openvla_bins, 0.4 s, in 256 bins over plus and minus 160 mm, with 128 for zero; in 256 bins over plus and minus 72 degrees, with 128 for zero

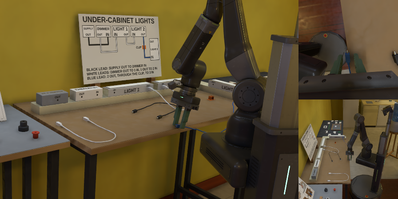R 117 96 1521, -25 96 11, -63 -25 73, 29. Base. Camera 487, 8 -96 -25

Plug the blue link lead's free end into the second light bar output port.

128 128 129 127 128 128 0 128 128 128
